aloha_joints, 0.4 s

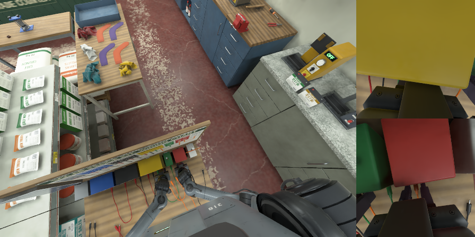R joints -17 6 -54 75 37 -40 24, 204 -32 66, 36 0 -93, -1 -100 0, 26. L joints -16 20 -57 83 30 -42 35, 206 108 66, 37 0 -93, 0 -100 0, 26. Torso joints 752. Base. Camera 213 -19 1059, 34 -12 -93, -33 -94 0
[-0.288, 0.342, -0.996, 1.447, 0.526, -0.731, 0.612, 0.27, -0.304, 0.102, -0.951, 1.310, 0.647, -0.701, 0.417, 0.28, 0.752, 0.000, 0.000, 0.000]

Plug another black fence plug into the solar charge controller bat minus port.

[-0.345, 0.337, -1.092, 1.535, 0.738, -0.774, 0.561, 0.27, -0.405, 0.184, -0.975, 1.479, 0.756, -0.725, 0.384, 0.28, 0.753, 0.000, 0.000, 0.000]
